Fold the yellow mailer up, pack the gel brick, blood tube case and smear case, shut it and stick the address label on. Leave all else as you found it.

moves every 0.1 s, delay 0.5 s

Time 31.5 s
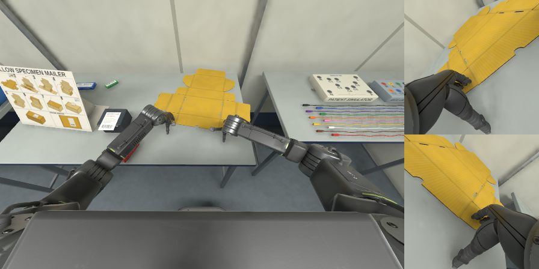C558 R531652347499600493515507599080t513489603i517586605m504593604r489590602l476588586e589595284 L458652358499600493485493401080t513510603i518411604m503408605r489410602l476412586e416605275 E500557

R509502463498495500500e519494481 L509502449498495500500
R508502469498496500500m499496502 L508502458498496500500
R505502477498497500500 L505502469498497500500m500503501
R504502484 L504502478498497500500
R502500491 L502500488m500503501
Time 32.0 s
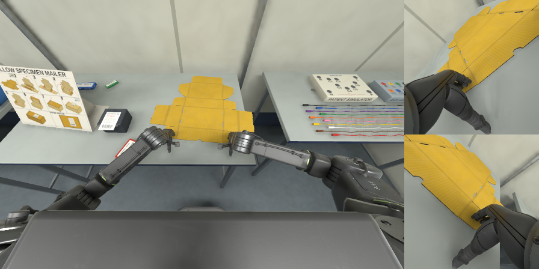C558 R536652328500600493506507600080t513489603i517586605m504589605r489590602l476588586e601594274 L462652332500600493494493400080t513511603i518411604m504411605r489410602l476412586e409610258 E500557

R502496497m500494501 L501499494
R504490505 L500497499498500500500
R507484514 L499495501
R513484529m500502499 L496490507m500503501
R519489542m500504499 L492485514m500499500e494493515
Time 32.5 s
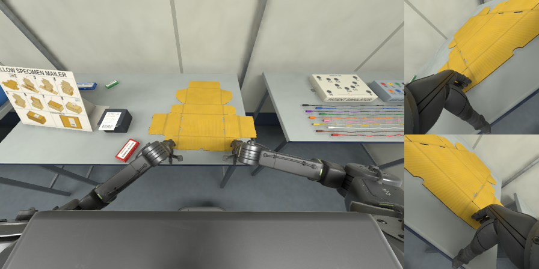C558 R539652318500600493501507600080t513489603i517587605m503591605r489590602l476588586e607592268 L465652318500600493500493400080t513511603i518411604m503410605r489410602l476412586e407612248 E500557

R525493553 L486486529m500497499e494491523
R527495557 L480490543
R527495558 L476494553
R527495559e493490520 L474495557
R527496558e490490522 L473495558
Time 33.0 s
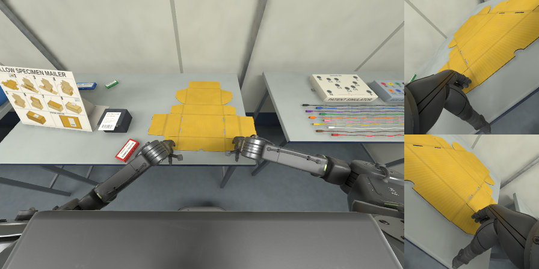C558 R541648323501600491501509600080t513489603i517587605m503586606r489590602l476588586e608590269 L464651319500600491500491400080t513511603i518411604m503414606r489410602l476412586e408612248 E500557

R527496558 L473495558
R524500554 L473495559
R521504550 L473497558
R514510539 L476500555
R508513528 L480504550
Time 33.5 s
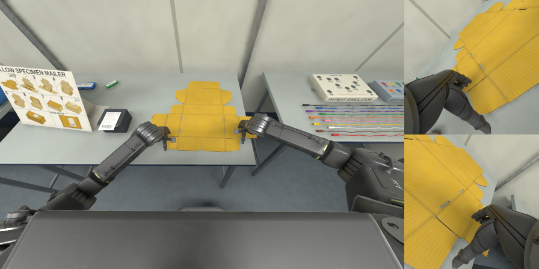C558 R552647346500600491501509600080t513489603i517587605m503589605r489590602l476588586e607585275 L456647336500600491500491400080t513511603i518411604m503411605r489410602l476412586e406608258 E500557

R504511515 L486510539
L492513528
R500502501 L497511515
L499507506
hold
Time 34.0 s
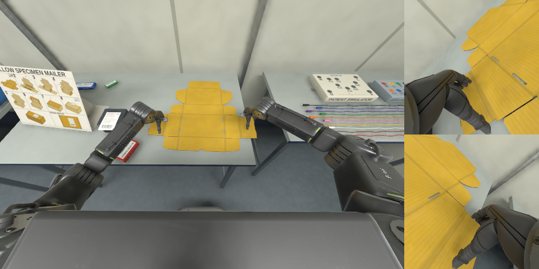C558 R560648366500600491501509600080t513489603i517587605m503589605r489590602l476588586e601583284 L446646359500600490500490400080t513511603i518411604m503411605r489410602l476412586e410604272 E500557

hold
hold
hold
hold
hold
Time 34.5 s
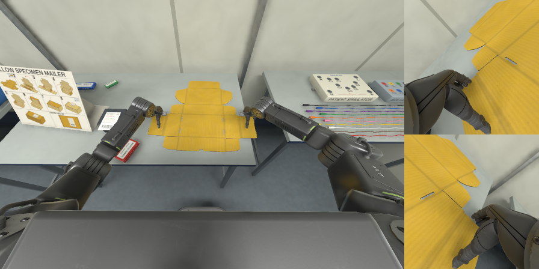C558 R561650369500600491501509600080t513489603i517587605m503589605r489590602l476588586e598584286 L443650369500600491500491400080t513511603i518411604m503411605r489410602l476412586e415602279 E500557

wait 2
R499499499e497504499
Re494514495
Re490523491
Re486529488
Re482531487
Re479531487
Re476531487
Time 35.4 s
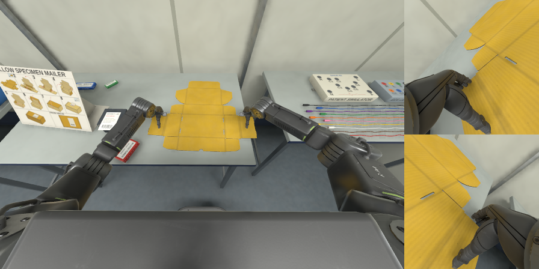C558 R561650369500600491501509600080t513489603i517587605m503589605r489590602l476588586e597585286 L443651369500600491500491400080t513511603i518411604m503411605r489410602l476412586e415602279 E500557

Re475527489
hold
hold
hold
hold
